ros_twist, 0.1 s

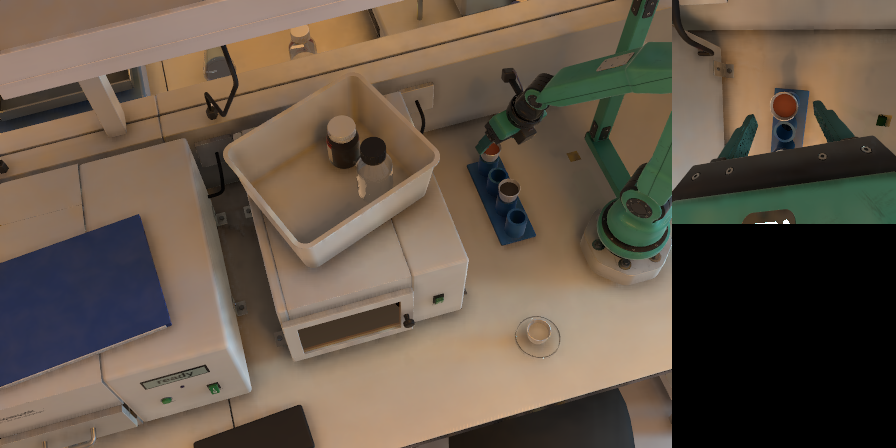R 192 -262 127, 20 -27 -94, -95 -29 -12, 78. Camera 681 640 1478, -7 -51 -86, -96 26 -8

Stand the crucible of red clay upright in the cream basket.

twist: {linear: {x: 0.015, y: -0.024, z: -0.063}, angular: {x: 0.00, y: 0.00, z: 0.00}}
gripper: {position: 0.078}
